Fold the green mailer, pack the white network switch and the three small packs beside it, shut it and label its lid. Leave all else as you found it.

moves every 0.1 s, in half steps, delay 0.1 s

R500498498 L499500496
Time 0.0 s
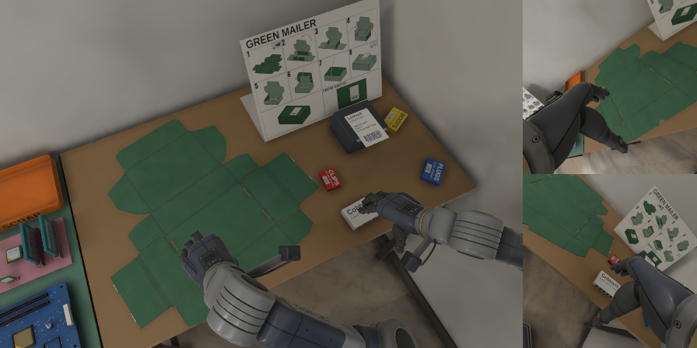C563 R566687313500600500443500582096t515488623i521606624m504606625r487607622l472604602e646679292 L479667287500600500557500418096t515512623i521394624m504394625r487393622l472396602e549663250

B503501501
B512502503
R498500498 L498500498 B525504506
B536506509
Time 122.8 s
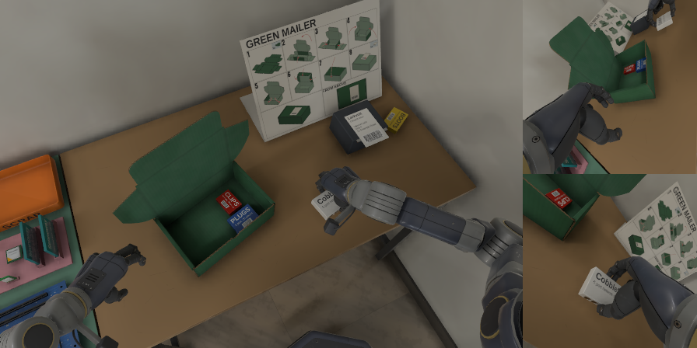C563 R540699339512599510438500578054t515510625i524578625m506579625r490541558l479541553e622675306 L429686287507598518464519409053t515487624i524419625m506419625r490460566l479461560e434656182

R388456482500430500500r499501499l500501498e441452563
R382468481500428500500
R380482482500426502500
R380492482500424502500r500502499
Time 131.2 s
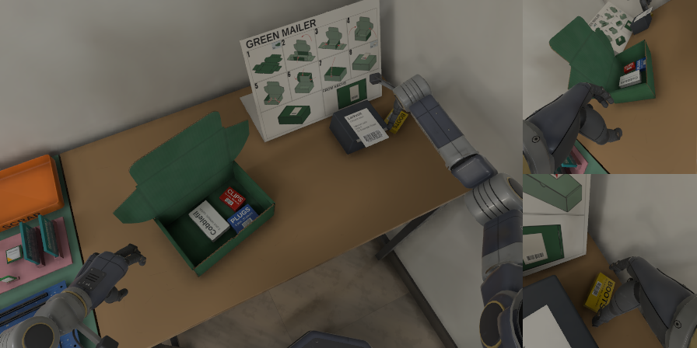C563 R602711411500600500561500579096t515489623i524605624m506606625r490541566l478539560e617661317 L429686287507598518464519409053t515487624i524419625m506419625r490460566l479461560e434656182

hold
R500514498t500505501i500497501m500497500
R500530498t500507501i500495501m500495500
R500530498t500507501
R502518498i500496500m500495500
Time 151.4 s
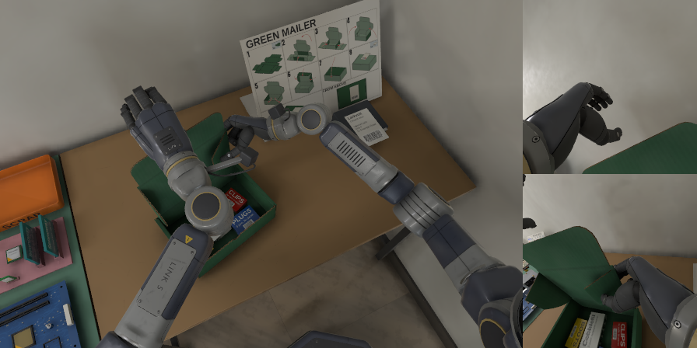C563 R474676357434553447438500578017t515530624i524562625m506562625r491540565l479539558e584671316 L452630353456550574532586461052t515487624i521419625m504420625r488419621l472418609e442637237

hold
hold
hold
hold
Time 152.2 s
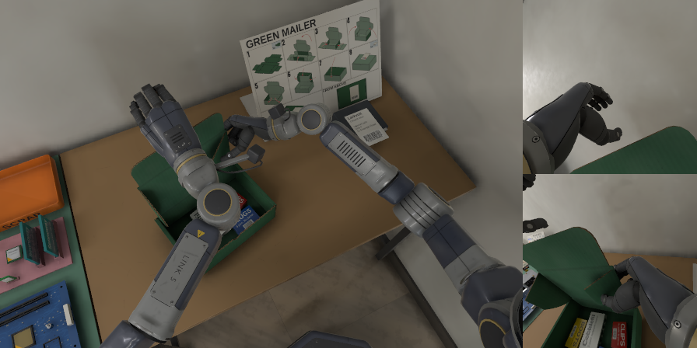C563 R474676357434553447438500578017t514529624i524562625m506562625r491540565l479539558e584671316 L452630353455550574532586462052t515487624i521419625m504420625r488419621l472418609e443638237

hold
R502502498 L508512490
R500504498 L514524481502500502500
R500504498 L519520474510500508500
L522508469517500515500
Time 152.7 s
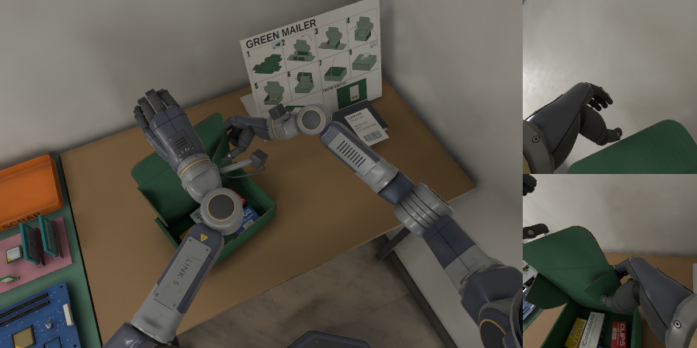C563 R474676357434553447438500578017t515529624i524561625m506561625r491540565l479539558e584671316 L454633351455548575531588463051t515485624i521419625m504420625r488419621l472418609e442642236

L526508468522500518500t500503501e498528488
R500502498t500499500i500505500m500505500r500500501l500500501 L528510468522500518500t499505501e500524492
Rt500498499 L526514468520500516500t499507501
Rm500505500 L525520471517500515500t499509500
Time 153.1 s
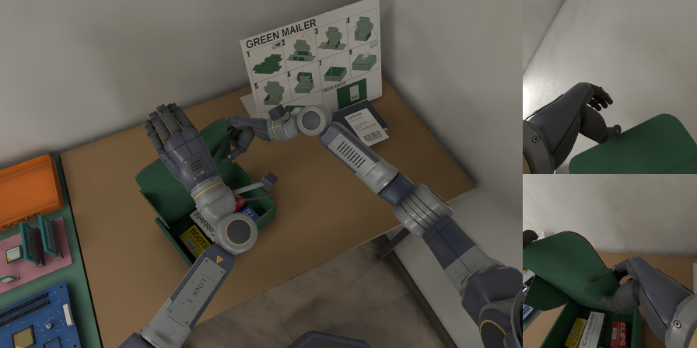C563 R474677356434553447438500578021t515527625i524564625m506563625r491540565l478539559e584671316 L460634344450529581519595477046t515481624i521419625m504420625r488419621l472418609e442647233

L523526473515500513500t500511500
R500500500 L521530473515500511500t499514500
R500502500t501504500 L520536476513500512500t499518501
L518544480510500510500t499522501e506522499
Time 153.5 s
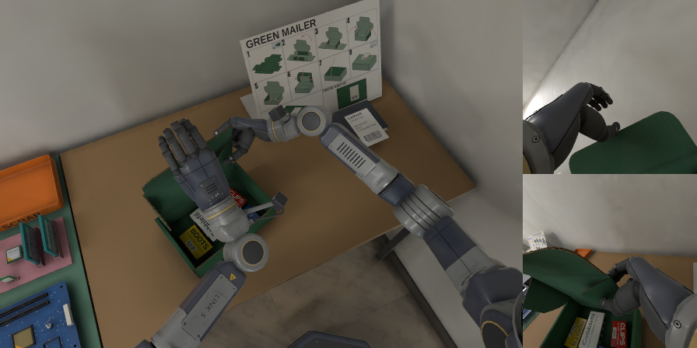C563 R474677356434553447438500578028t514524624i524566625m506567625r491540566l478539559e584672316 L465636338448514584510599490040t516474623i521419625m504420625r488419621l472418609e443652232

Rt501505500 L515556485508500509500t499526501e508524500
Rt501504500 L512564487510500508500t499529500e513530502
R498500498 L508560490510500508500t499523499
R499500496 L505558495506500507500
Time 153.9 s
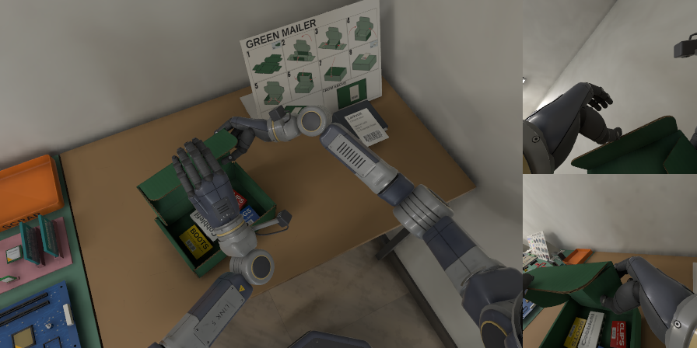C563 R474677357434553447438500578024t516528624i524566625m506567625r491540566l478539559e583672316 L468646334447504585503600497058t515493624i521419625m504420625r488419621l472418609e445658232

R501500496 L495552503495500497500t500508499
Rt500502499 L486544513483500485500t500503500
R500500498 L480526520461498467500t500501500e493494493
Rt499502499 L478510521443498452500t500501500e486482493
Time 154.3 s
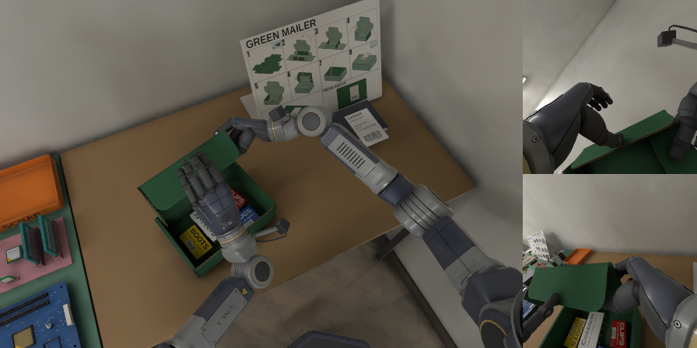C563 R474677356434553447438500578023t516528624i524566625m506567625r491540566l478539559e584672316 L467657336448514584509599489061t515496624i521419625m504420625r488419621l472418609e445660231

R500500498t499501500 L480498520436500446500t500499500e494498493
L482496520434500444500t499500500e516518509
R506502491t499500500 L487502515434502444500t499499500e522504530
R511502483 L492512510436502446500t499498500
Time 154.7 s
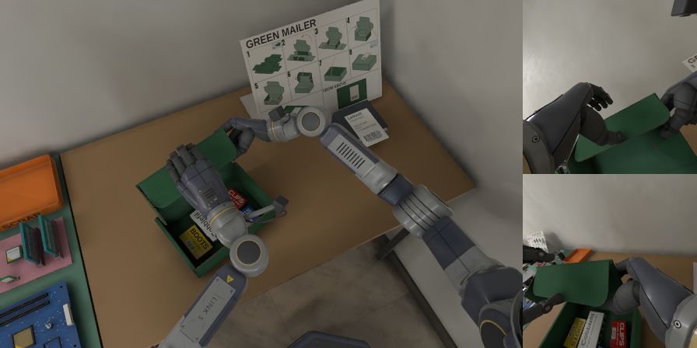C563 R474678356434553447438500578023t515528624i524567625m506567625r491540566l478539559e584672315 L463659340464569563546572447058t515492624i521419625m504420625r488419621l472418609e447661233

R514502481 L497520505436500446500t499497500
R514500481 L500524500434500444500t500496500
R514502479t501500500i499498500m500498500 L508530490433502442500t500495500
R514502479m500497499 L518536480435502444500t500495500e531452551
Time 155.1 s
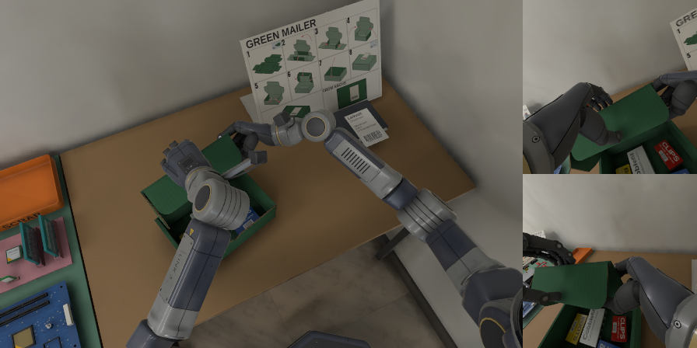C563 R477678353433553448438500579026t514528624i524568625m506569626r491540566l478539559e588675314 L463664339501598520564515425057t515491624i521419625m504420625r488419621l472418609e452650244

R511500483m500496499 L517526482456502462500t500495500
Rt502501500i500498500m500495499 L508510490t500496500
Lt501496500
Rt503501500m499494499 Lt501496500
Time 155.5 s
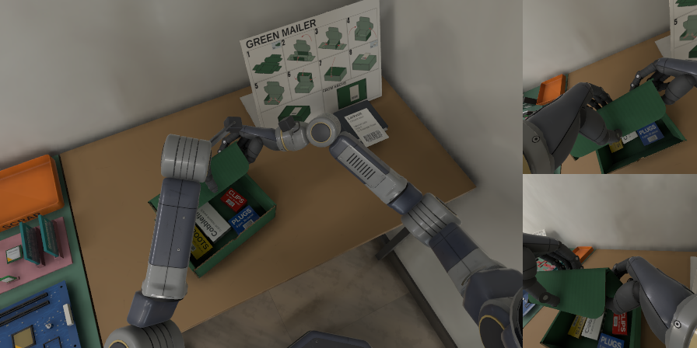C563 R479678351433553448438500578026t514527624i523566626m507569626r491540566l478539559e589677313 L467669336523597494563480424054t514488624i521419625m504419625r488419621l472418609e454646248

Lt502496500
Lt502495500m499500500
Rt502499501i500503500m500497499 Lt501498500i500502500r500502500l500502500
R504498497t502491501i500511500m500505499 L501500496t501491500i500504500m500502500r500505500l500505500
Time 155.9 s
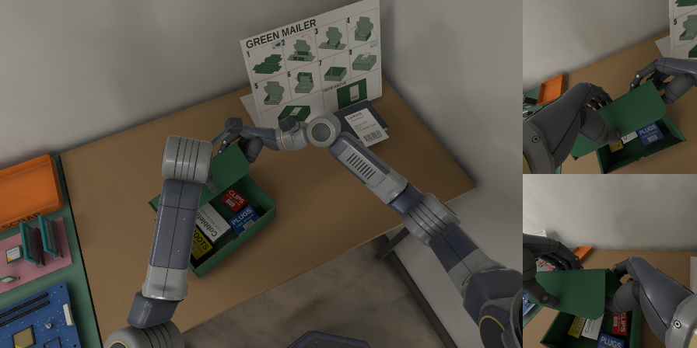C563 R479678351434553447438500578026t515526624i524566626m506568626r491540566l478539559e589677313 L467669336523597494563481424054t514488624i521419625m504419625r488419621l472418609e454646248

R508498498t502489500m500507498 L501502496502498502500t501492500
R512498500t501490499m500507498 L503502495502500502500r500501500
R515498501t501494499m500504500 L505502493503500504500t501493499i500504500m500504500r500501500l500502500
R522498506 L505502493503500504500t501493499
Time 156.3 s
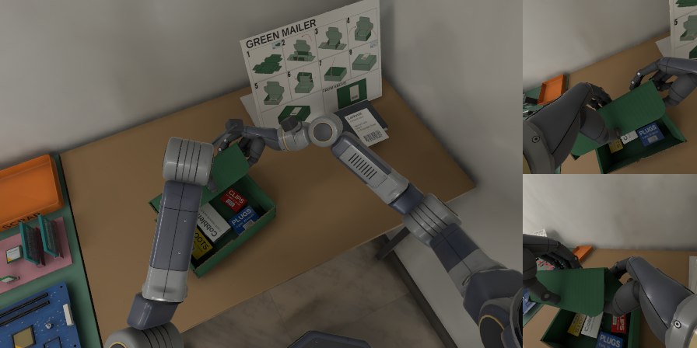C563 R480678351434553447438500578046t516515625i524576626m506575624r491540566l478539559e591677312 L467669335522597495563482424051t514486625i521421625m504420625r488421621l472422609e454647248

R531498514t500499500 L505504493505500503500
R538498517t500501500 L512510481512500510500m500504499
R543498520t499503500 L524520469522500520500m500503499
R569498527t499504500e533498499 L527526464529500525500t500494500
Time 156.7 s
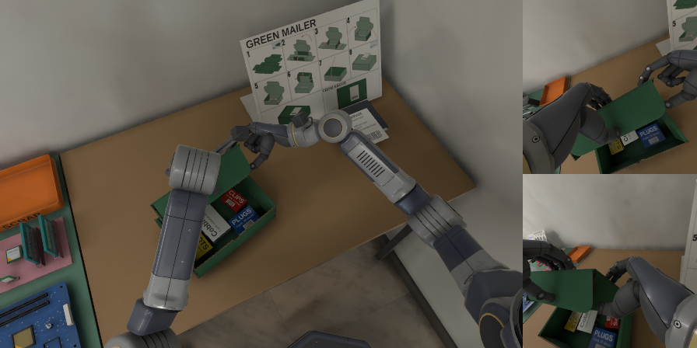C563 R487678355433553447438500578048t516514624i524577626m506576625r491540566l478539559e594678312 L469670333516599502564492423049t515485624i521421625m504421625r488421622l472424609e451653243

R599498535504502499500e550502494 L527530464531500524500
R610496527518508498500t499502500e562516475 L526534466529500525500
R607496513536514495500e567532456 L524536469529500525500
R611496506549520492500e567542437 L523538471529498525500t499494499i500502500m500502500
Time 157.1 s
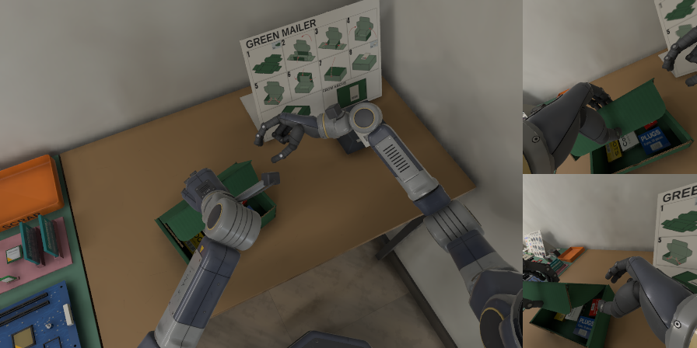C563 R508678361432558456442493581045t515517624i524577626m506576625r491540566l478539559e607682306 L474676327497597525562521425050t515486625i521422625m504421625r488421622l472424609e449664233

R619496504553522491500e562548422 L521542473529498525500t499495499
R625496503555524491500e547550411 L518544476529500525500
R625498503557524490500e529550402 L516546476529500525500t500496500
R623502504557524490500e508550396 L514546479531500524500
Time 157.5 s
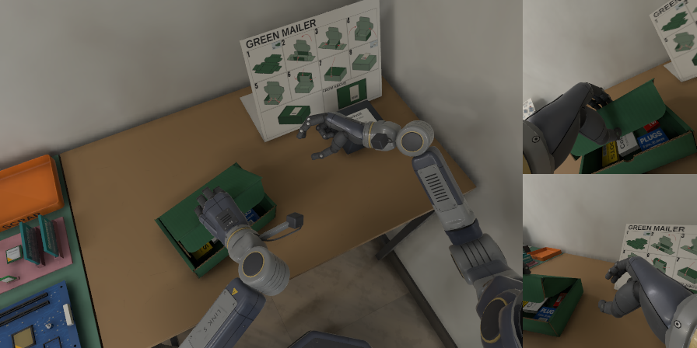C563 R535678364432573495455463581045t515517624i524577626m506576625r491540566l478539559e618693286 L478684322480587545556548433050t514486624i521422625m504421625r488421622l472424609e451674225

R622506506555524491500e487548395 L512546481529500523500
R620516506555524489500e465544397 L508532488519500514500t500494500
R620526506555522489500
R615542505553522489500 Lt500493500
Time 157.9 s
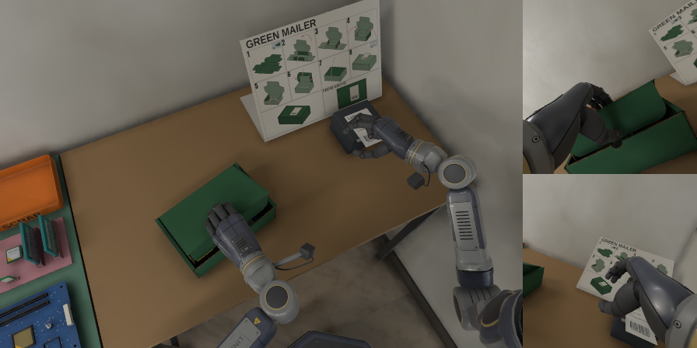C563 R562680367440571538465434567044t515517624i524577626m506576625r491540566l478539559e611703264 L480691320469574559548566443051t514487624i521422626m504421625r488421622l472424609e452680219

R607560507547522490500e418522437
R578572504535516493500e431512461
R547574503524510495500 L498500500500500502500t500493499
R523548501
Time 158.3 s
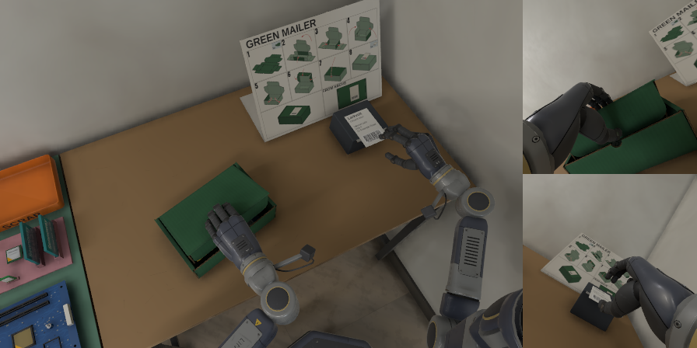C563 R582693369451557566468418548044t515517624i524577626m506576625r491540566l478539559e597706253 L480691320469574559548566442051t514487625i521422626m504421625r488421622l472424609e452679219

R508518498 L500500498
hold
hold
hold
